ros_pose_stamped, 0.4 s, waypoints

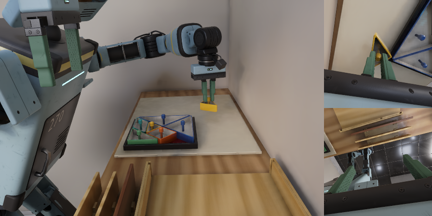R 281 -329 1231, 0 0 -100, 0 -100 0, 110. L 560 193 1013, 1 1 -100, -98 -21 -1, 14. Base. Camera 485 -786 1315, -9 94 -32, 100 7 -6
right_pose: {position: {x: 0.2810, y: -0.3286, z: 1.2309}, orientation: {x: -1.000, y: 0.001, z: -0.001, w: 0.000}}
right_gripper: {position: 0.1100}
left_pose: {position: {x: 0.5598, y: 0.1935, z: 1.0134}, orientation: {x: -0.777, y: 0.630, z: -0.002, w: 0.006}}
left_gripper: {position: 0.0139}
base: {forward: 0.0000, left: 0.0000, turn_left: 0.000}

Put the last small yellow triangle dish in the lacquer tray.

right_pose: {position: {x: 0.2809, y: -0.3287, z: 1.2309}, orientation: {x: -1.000, y: 0.001, z: 0.000, w: 0.000}}
left_pose: {position: {x: 0.5229, y: 0.1363, z: 1.0137}, orientation: {x: -0.542, y: 0.840, z: -0.004, w: 0.006}}
left_gripper: {position: 0.0081}
base: {forward: 0.0000, left: 0.0002, turn_left: 0.000}
